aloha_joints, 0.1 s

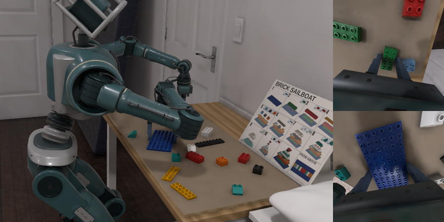R joints 71 22 -84 117 -106 96 26, 334 -27 25, -1 1 -100, 92 -40 -1, 95. L joints 96 49 -110 82 -84 75 -159, 526 319 32, 1 0 -100, 17 99 0, 40. Torso joints 323. Base. Camera -66 -1416 650, 27 91 -33, 96 -27 5
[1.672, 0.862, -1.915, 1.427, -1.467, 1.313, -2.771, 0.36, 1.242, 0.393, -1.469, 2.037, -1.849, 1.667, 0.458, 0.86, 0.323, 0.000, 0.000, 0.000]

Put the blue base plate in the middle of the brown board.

[1.673, 0.861, -1.915, 1.427, -1.466, 1.313, -2.772, 0.19, 1.241, 0.389, -1.477, 2.034, -1.858, 1.672, 0.468, 1.00, 0.323, 0.000, 0.000, 0.000]
